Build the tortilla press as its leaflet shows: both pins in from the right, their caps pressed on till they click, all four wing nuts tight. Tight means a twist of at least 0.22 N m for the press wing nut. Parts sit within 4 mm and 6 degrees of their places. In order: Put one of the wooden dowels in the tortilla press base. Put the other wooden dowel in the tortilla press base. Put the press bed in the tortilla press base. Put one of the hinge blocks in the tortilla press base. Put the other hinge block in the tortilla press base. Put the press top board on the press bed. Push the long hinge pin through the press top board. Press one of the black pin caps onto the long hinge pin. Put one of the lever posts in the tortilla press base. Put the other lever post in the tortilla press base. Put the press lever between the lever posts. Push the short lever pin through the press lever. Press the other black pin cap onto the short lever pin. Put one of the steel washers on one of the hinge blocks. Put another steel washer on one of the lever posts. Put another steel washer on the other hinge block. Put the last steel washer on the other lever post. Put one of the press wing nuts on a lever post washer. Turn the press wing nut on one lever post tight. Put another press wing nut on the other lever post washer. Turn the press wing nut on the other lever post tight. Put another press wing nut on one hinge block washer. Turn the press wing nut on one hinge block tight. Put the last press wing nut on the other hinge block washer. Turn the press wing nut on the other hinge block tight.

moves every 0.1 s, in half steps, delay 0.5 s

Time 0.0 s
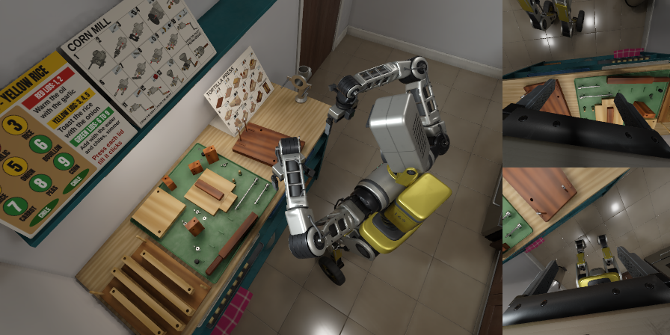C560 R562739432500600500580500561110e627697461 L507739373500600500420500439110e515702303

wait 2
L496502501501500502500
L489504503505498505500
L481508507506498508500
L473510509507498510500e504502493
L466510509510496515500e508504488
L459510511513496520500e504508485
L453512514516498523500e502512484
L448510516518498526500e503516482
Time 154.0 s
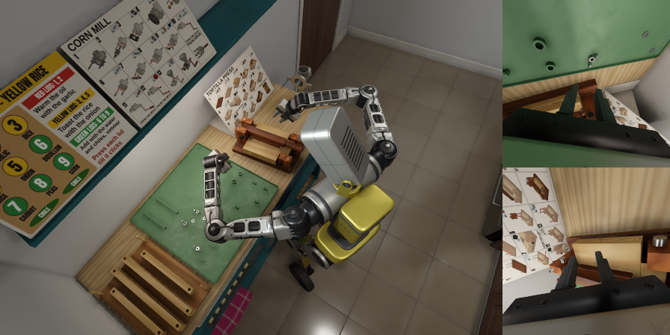C560 R507782481455586525575552460034e603742473 L432796426511585551441465572030e438756327

R608484479488500478500 L443520407479530515500
R607484481490500478500 L445520409480530513500
R607482481489500480500 L445520408480530513500
R605480480489500480500 L443518407478530510500
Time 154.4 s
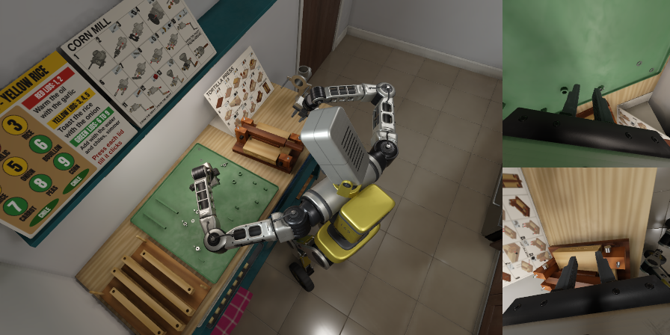C560 R530778477467593518582537456034e619739471 L419800405508593536462470588024e439753317

R608482479489500480500 L443518409478530510500
R607482481489500480500 L443518409479530509500
R597482482489500480500 L453522422481526507500
R579486485490500485500 L470532450486516504500
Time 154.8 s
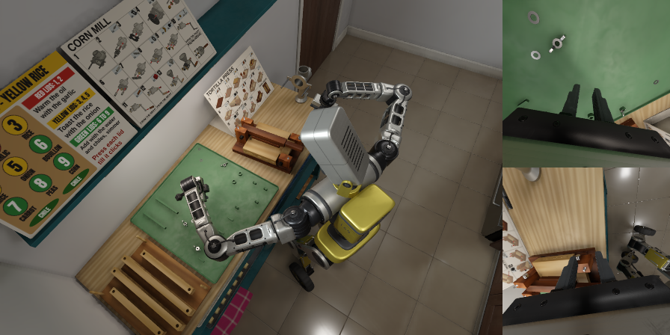C560 R551774473480597511586523454034e630738467 L409804387505598521483480596024e440752313

R553492490493500490500 L484530475493508502500
R522496496 L494514492
hold
hold
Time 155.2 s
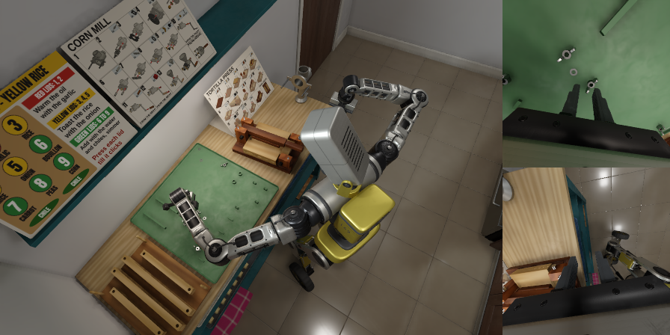C560 R576770468495600503588506452034e647738457 L395809365501600503509496600024e441751308

hold
hold
hold
hold
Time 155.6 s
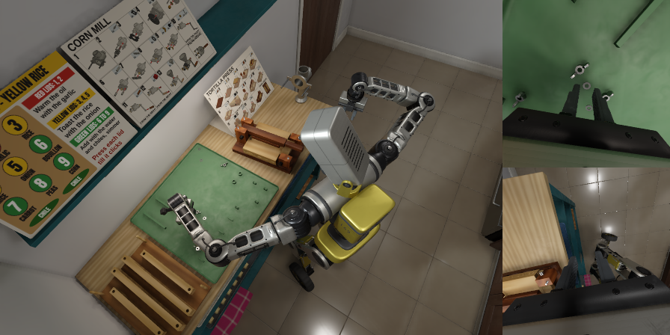C560 R583768467499600500588501452034e650739454 L393813362500600500513500599024e441752308

hold
L499516502
L499532502498502499500
L500530500
L500518500500500500500
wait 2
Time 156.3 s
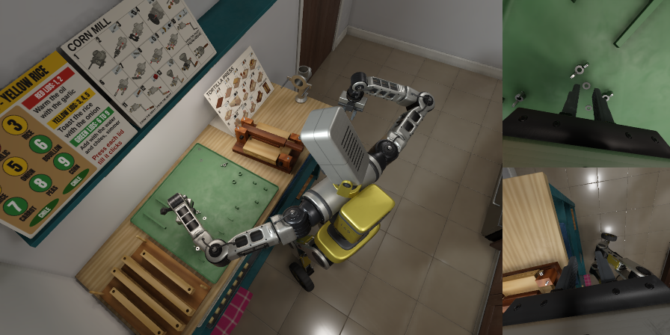C560 R583768467499600500588500452034e650739454 L393814362500600501512499599024e441752308

hold
L500504500500500500497
L500504500500500500496
hold
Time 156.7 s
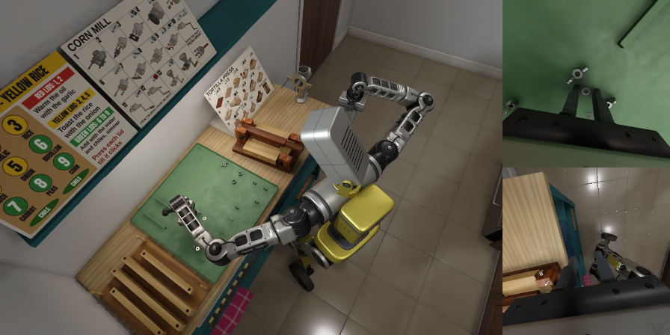C560 R583769467499600500588500452034e650739454 L393818362500600500513500599024e441753309

L502504501500500500497
hold
L500504500500500500497
hold
R500500500
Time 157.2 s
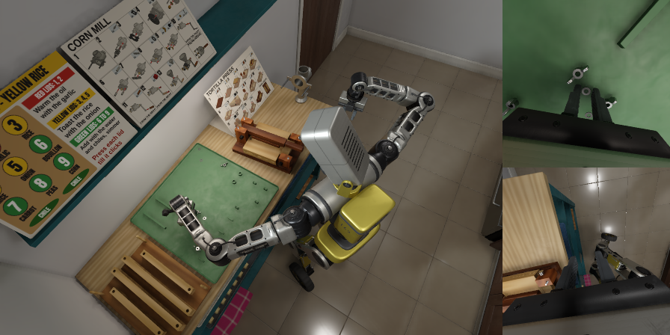C560 R583769467499600500588500452034e650739454 L393818362500600500513500599021e441753309

L500496500
L500486500
L500482500
L500488500
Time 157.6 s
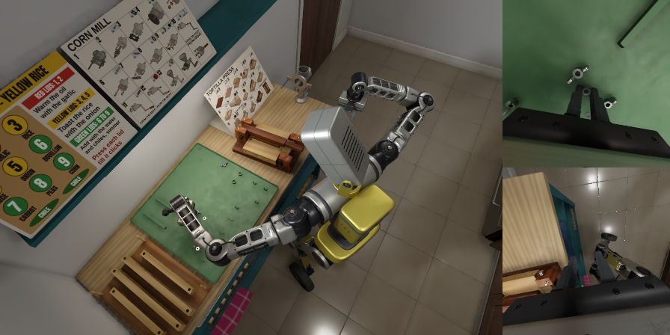C560 R583769467499600500588500452034e650739454 L393818362500600500513500599015e441753309

hold
hold
hold
L516482511500506500500
L535466522500512500500
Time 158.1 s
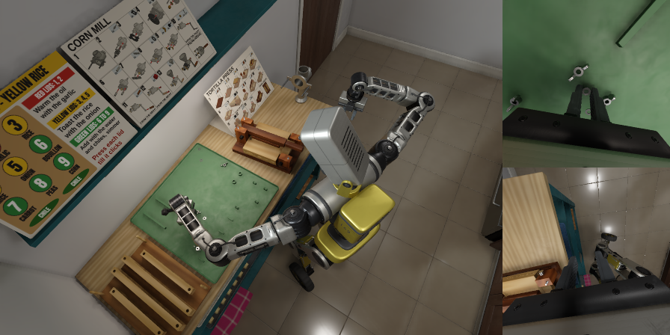C560 R583769467499600500588500452034e650739454 L393816362500600500513500599016e441752309

L561466534498520499500
L581476546499526498500
L587482552501530498500
L589484552500532500500
L591484553500530500500
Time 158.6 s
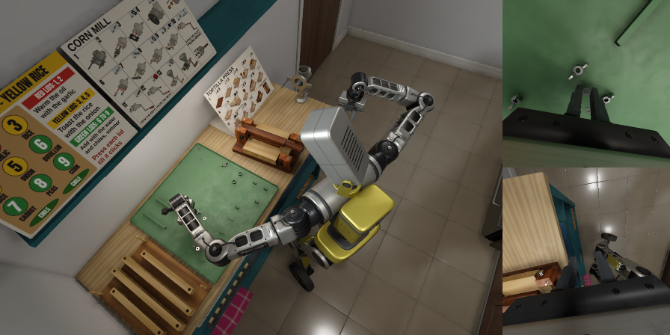C560 R583768467499600500588500452034e650739454 L395813364500600500516500599016e441751308

L591482553501530498500
L589482552501530498500
L589484552501530498500
L591484553501530498500e490506551
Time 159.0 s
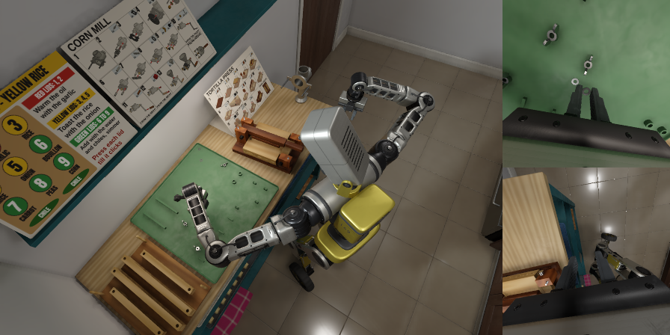C560 R583769467499600500588500452034e650739454 L413808373500600499536501593016e441751308

L589482552500530500500e490504557
L590482550498530499500e492508566
L591484553499530498500e494508573
L589482552501530498500
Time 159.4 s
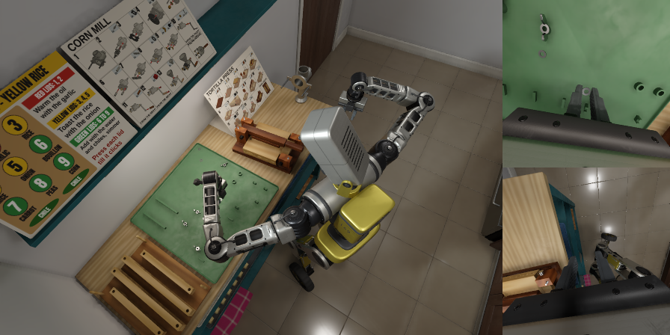C560 R583769467499600500588500452034e650739454 L433804385500600500557500582016e440753315

L589482552500530500500
L589482552500532500500
L589484552501530498500e514492589
L589482552501530498500e520480591
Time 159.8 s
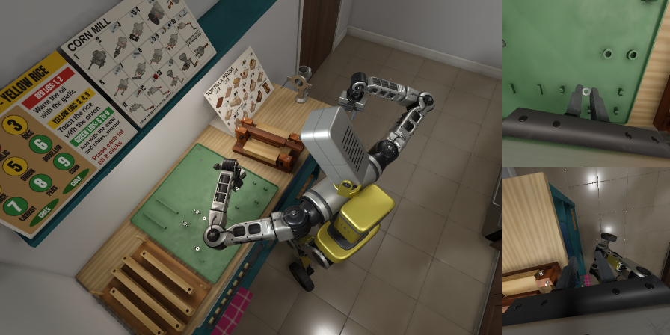C560 R583769467499600500588500452034e650739454 L451800395500600499572501569016e438754325

L590482550500530500500e528476593
L592482551501530498500e535468591
L589482552501530498500e540470586
L587482552500530500500e550478587
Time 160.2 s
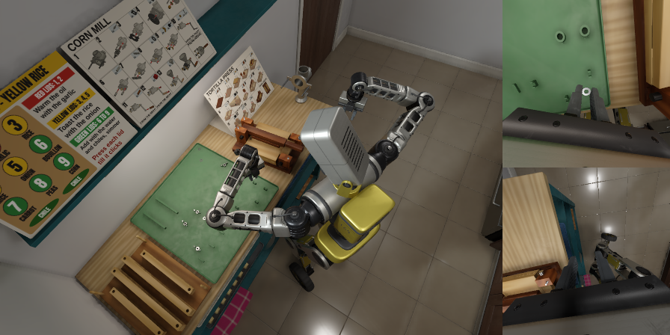C560 R583769467499600500588500452034e650739454 L473796408500600499588501547016e440754349

L586486549500528500500e554484580
L568498540502522499500e544496556
L545510525502516499500
L520512512
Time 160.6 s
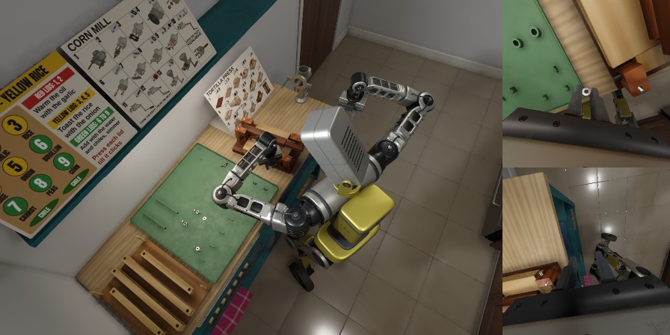C560 R583768467499600500588500452034e650739454 L494792420500600499597500526016e447748370

L505506504
hold
hold
hold
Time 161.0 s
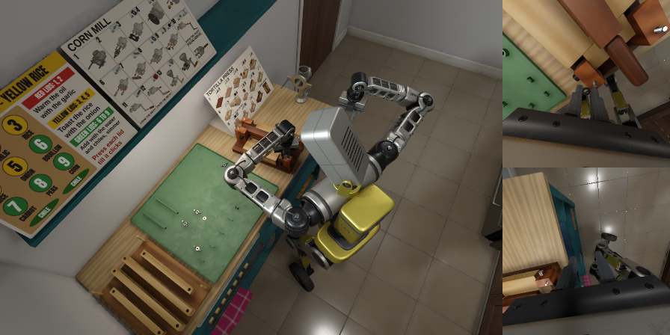C560 R583768467499600500588500452034e650739454 L510790429500600499600500507016e457747383

hold
hold
L498500499
hold
hold
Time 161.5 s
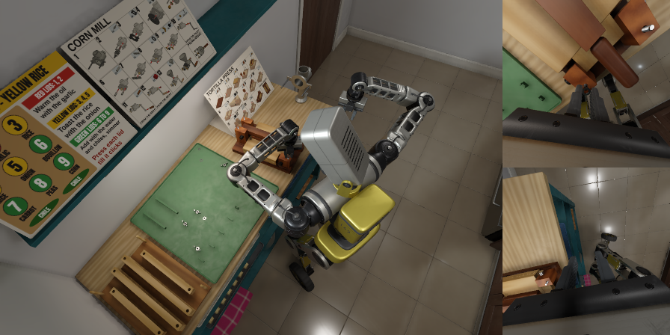C560 R583769467499600500588500452034e650739454 L512791430500600500600500505016e458747384

hold
Re495508503 L500508500
L500516500
L500516500
L500514500
L500518500
L500518500
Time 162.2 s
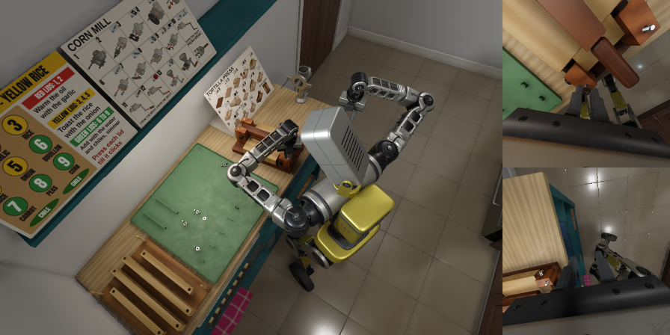C560 R583769467499600500588500452034e650740454 L512792430500600500600500505016e458748384

hold
hold
L500504500498500499508
hold
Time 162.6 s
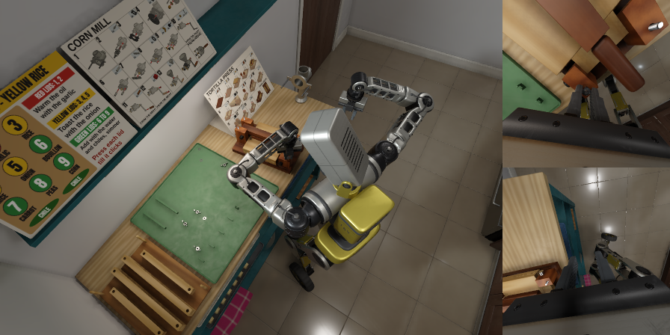C560 R583768467499600500588500452034e649740455 L512796430500600499600500505016e458750383

hold
hold
hold
hold
L498500499
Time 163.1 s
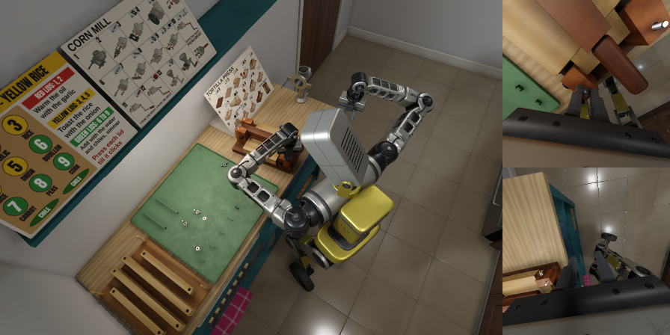C560 R583769467499600500588500452034e649740455 L512797430500600499600500505016e458751383

L495474496500500500500
L484450489500498500500
L454466470500490500500
L424498453500482500500
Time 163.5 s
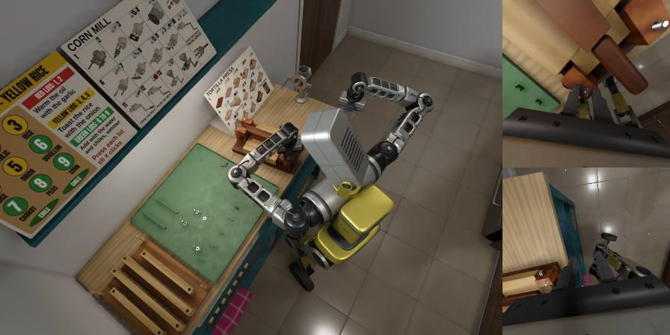C560 R583769467499600500588500452034e649740455 L512797430500600499600500505024e458751383

L412514444500478500500
L411518441500478500500
L410518443500478500500
L410518443500478500500
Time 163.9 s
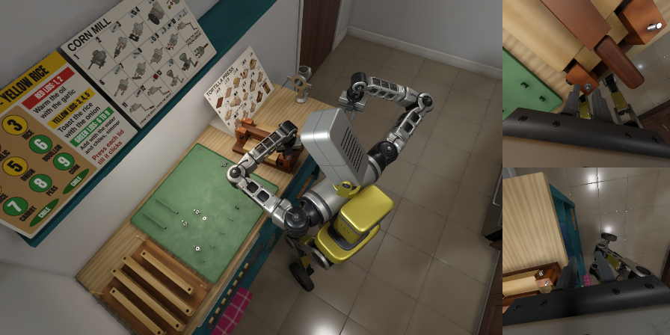C560 R583769467499600500588500452034e649740455 L510791429500600499600500506024e457748382

L410518443498478499500
L410518443498480499500
L412518444499480502500
L412518444499478502500
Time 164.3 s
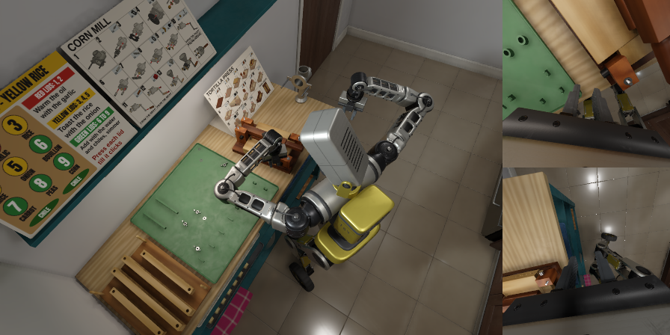C560 R583769467499600500588500452034e650740455 L489793416500600500597500523024e442750359

L410518443500478500500
L409518445500478500500
L410518443499478502500
L410518443499480502500
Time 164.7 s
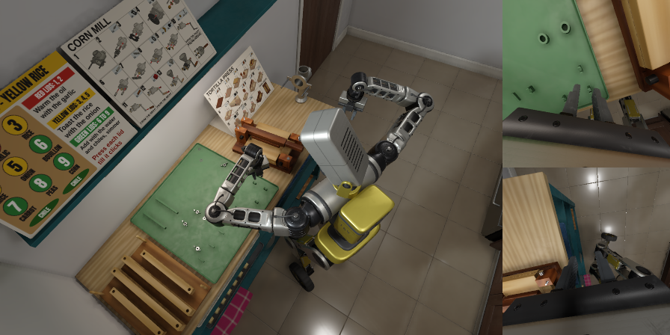C560 R583769467499600500588500452034e650740455 L469797403501600500592499539024e437751336

L410518443500480500500
L410518443500478500500
L412518444500478500500
L412518444500478500500
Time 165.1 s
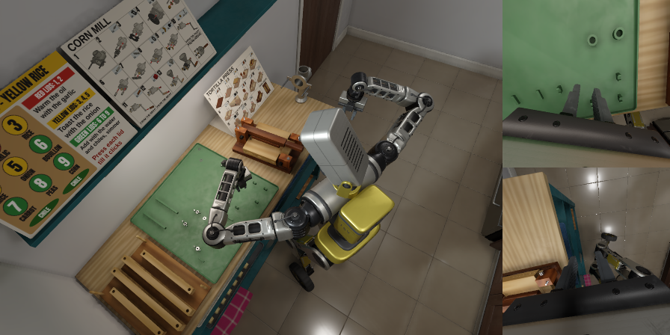C560 R583769467499600500588500452034e650740455 L449801391501600500584499554024e439751318

L410518443499478502500
L415518447499480502500
L439526460499486502500
L463532477499492502500
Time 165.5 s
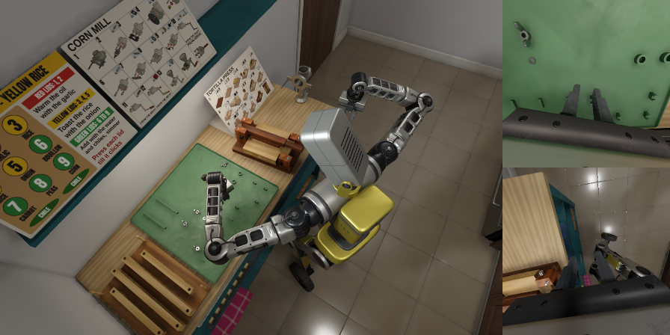C560 R583769467499600500588500452034e650740455 L429805378501600500574499567024e442750306

L484522491500496500500
L496508499
hold
hold
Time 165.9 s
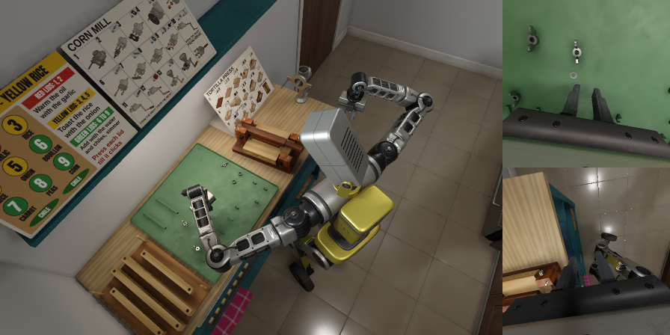C560 R583769467499600500588500452034e650740455 L410809366501600500563499578024e443749302

hold
hold
hold
hold
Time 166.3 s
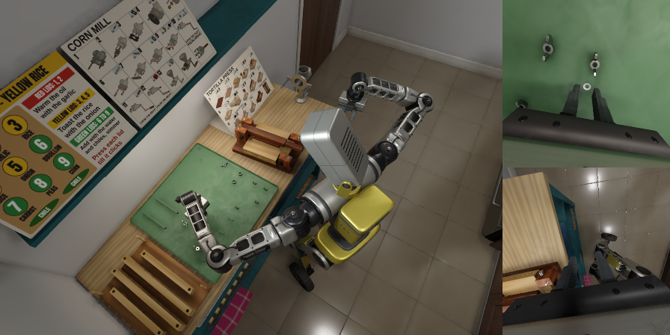C560 R583769467499600500588500452034e649740455 L407813364501600500561499579024e443750303

hold
L501516502
L503530503499498502500
L502528501
L500516500
hold
L500504500
L500504500498500499497
